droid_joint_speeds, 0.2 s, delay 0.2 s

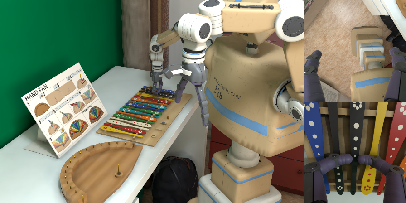R joints 79 111 -118 69 -53 18 13, 20 -725 744, 0 0 -100, 76 64 0, 8, tips 0 -13 130, 0 11 131. L joints 165 0 -145 83 -50 77 -106, 373 167 1168, 0 0 -100, 0 -100 0, 126, tips 0 75 146, 0 -74 147. Torso joints 436. Base. Camera 887 960 1678, -39 -80 -46, -90 44 0

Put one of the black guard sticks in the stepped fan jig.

[0.14, 0.24, 0.55, 0.92, -0.54, -0.59, -0.05, 1.00, 0.000, 0.000, 0.000, 0.000, 0.000, 0.000, -0.02, 0.02, 0.03, 0.03, 0.00, -0.05, 0.02, 0.00, 0.000, 0.000, 0.000, 0.000, 0.000, 0.000, 0.011, 0.000, 0.000, 0.00]
